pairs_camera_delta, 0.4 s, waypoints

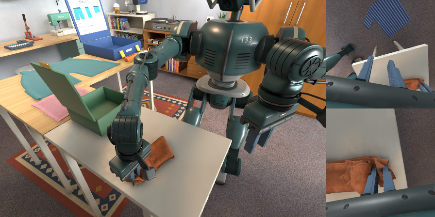R -90 204 522, -4 75 66, -60 51 -61, 12. L 224 86 410, 2 82 58, -89 28 -37, 33. Base. Camera 482, -1 -82 -58

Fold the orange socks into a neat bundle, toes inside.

R: position x=+4 y=+0 z=+7 rotation rx=-0.1 ry=+0.0 rz=+0.0 grip=-7 | L: position x=+0 y=+0 z=+0 | base forward=+0 left=+0 turn_left=+0.0
